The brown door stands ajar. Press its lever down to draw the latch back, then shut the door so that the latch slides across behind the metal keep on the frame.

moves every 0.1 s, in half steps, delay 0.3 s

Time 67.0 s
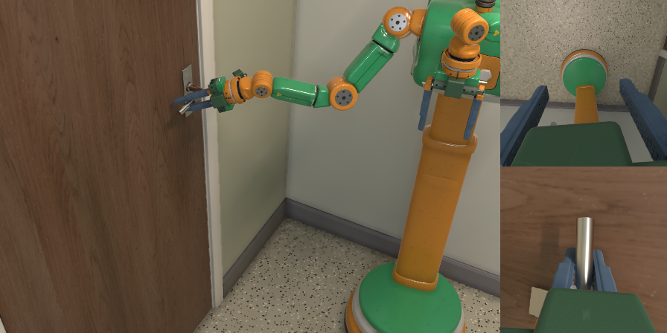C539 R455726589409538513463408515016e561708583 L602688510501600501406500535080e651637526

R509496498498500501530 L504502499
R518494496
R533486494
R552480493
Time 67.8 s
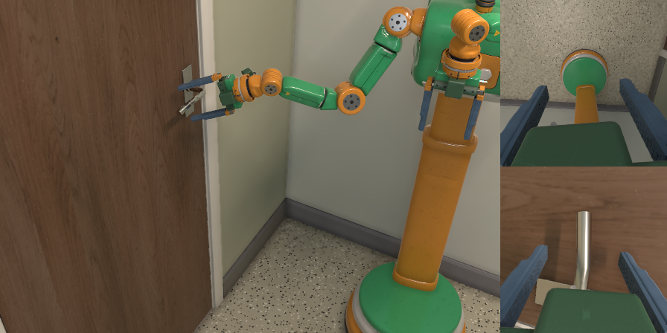C539 R464722587408538513464408517080e571713580 L602688510501600501406500535080e650638526

R559482487
R536490491
R518496496
hold
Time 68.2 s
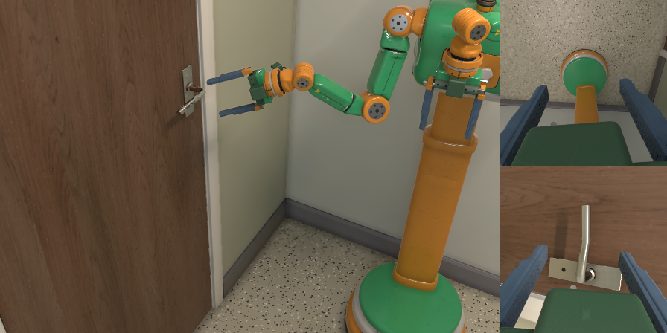C539 R484715583408538513465408517080e584716577 L602688510501600501406500535080e650638526

hold
hold
hold
hold
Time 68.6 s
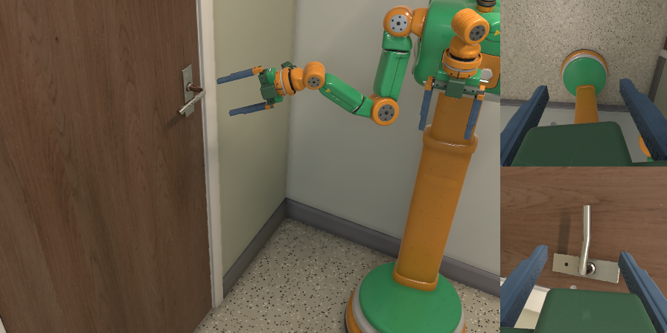C539 R486715583408538513465408517080e585717577 L602688510501600501406500535080e650637526

hold
hold
hold
hold
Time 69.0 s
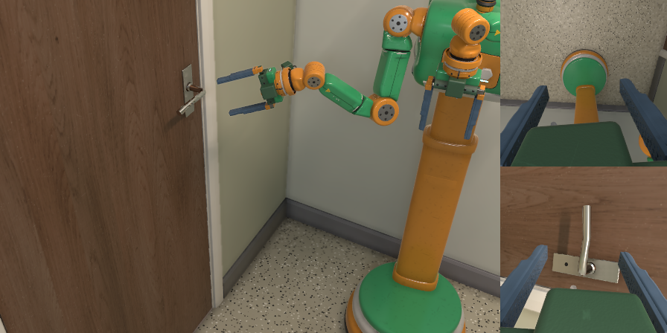C539 R486715582408538513465408517080e585717577 L602688510500600501406500535080e650637526

hold
hold
hold
hold
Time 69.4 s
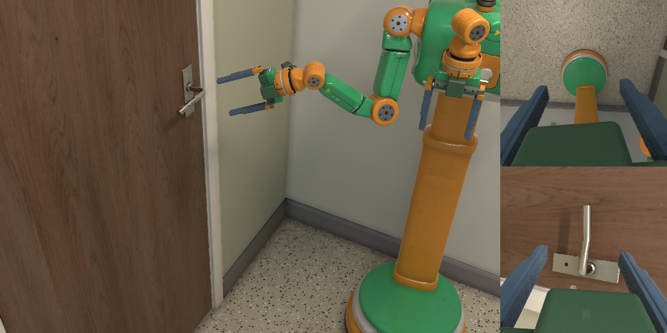C539 R486715583408538513465408517080e585717577 L602688510500600501406500535080e650637526

done
